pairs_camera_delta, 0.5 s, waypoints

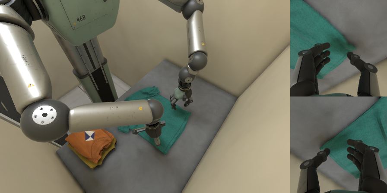R 48 207 714, 11 60 79, -31 -74 60, 45, tips 0 -32 145, 23 30 146, 0 30 147, -23 30 147. L 207 48 815, 6 64 77, 100 -1 -7, 45, tips 0 32 145, 23 -30 146, 0 -31 147, -23 -30 146. Base. Camera 785, -2 -57 -82

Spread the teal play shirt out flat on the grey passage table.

R: position x=+29 y=+26 z=-13 rotation rx=+4.1 ry=+20.4 rz=+27.8 grip=+1 thumb thumb_x=+0 thumb_y=+0 thumb_z=+0 index index_x=+0 index_y=+0 index_z=+0 middle middle_x=+0 middle_y=+0 middle_z=+0 ring ring_x=+0 ring_y=+0 ring_z=+0 | L: position x=+39 y=+11 z=-2 rotation rx=-1.9 ry=-20.5 rz=-25.4 grip=+1 thumb thumb_x=+0 thumb_y=+0 thumb_z=+0 index index_x=+0 index_y=+0 index_z=+0 middle middle_x=+0 middle_y=+0 middle_z=+0 ring ring_x=+0 ring_y=-1 ring_z=+0 | base forward=+0 left=+0 turn_left=+0.0
